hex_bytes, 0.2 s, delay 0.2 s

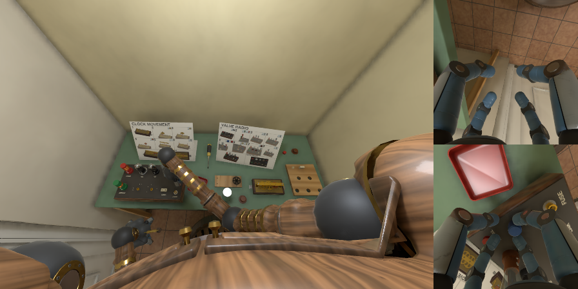R -234 885 326, 0 100 -1, -99 0 -14, 43, tips 0 -30 178, 30 0 178, 0 32 179, -30 1 179. L -417 957 36, -18 98 12, 78 22 -59, 59, tips 0 40 179, 39 0 179, 0 -39 179, -39 0 179. Base. Camera 992, 0 84 54, 100 0 0

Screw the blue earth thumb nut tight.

8187F57FF79A7B35C1CAA8008008008008008008008008008008008007FC80C7F7800800800B198008008008008008008008008008008008008017FE7FD
